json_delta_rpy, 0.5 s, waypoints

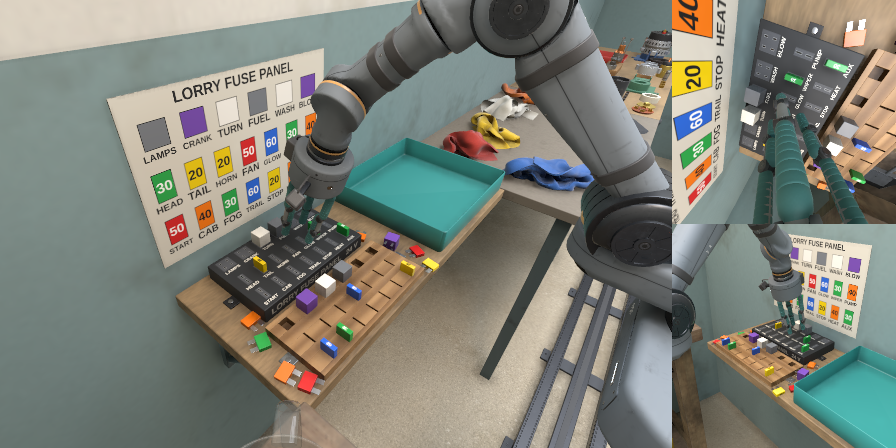R 688 112 81, 32 1 -95, -46 -87 -16, 41. Base. Camera 265 519 542, 50 -62 -61, -76 -65 3

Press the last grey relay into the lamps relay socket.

{"arm": {"position": {"x": -111.6, "y": -3.7, "z": -7.0}, "rotation": {"roll": -0.1, "pitch": 0.6, "yaw": 0.0}}, "base": {"forward": 0.0, "left": -0.2, "turn_left": 0.0}}
